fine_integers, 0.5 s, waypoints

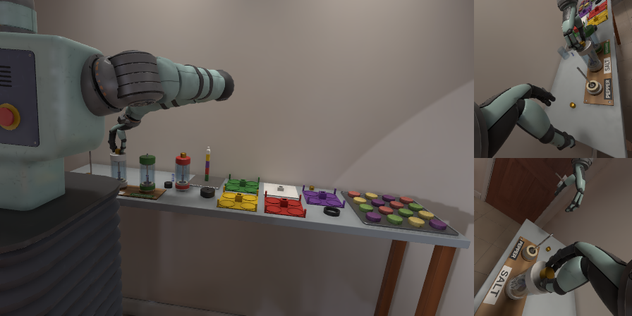R 378 0 1004, 0 0 -100, 36 93 0, 19, tips 13 23 105, 20 55 105, 6 55 105. L 369 258 1047, 0 0 -100, -76 64 0, 68, tips 13 1 104, 20 -80 106, 5 -80 105. Base. Camera -522 -515 1244, 97 9 -24, 11 -99 8
37775,28,100432,5794,30874,-23,1943,1252,2323,10453,2018,5523,10545,582,5528,10509,36867,25814,104652,-13239,28480,-28,6816,1286,98,10437,1963,-7999,10556,524,-7956,10504,0,0,0

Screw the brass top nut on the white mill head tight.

37785,-4,100400,5794,30869,-27,164,1385,3570,10137,1945,4735,10422,490,4971,10402,36854,25802,104661,-13238,28476,-14,6822,1268,97,10433,1958,-7994,10558,521,-7976,10505,0,-8,-1
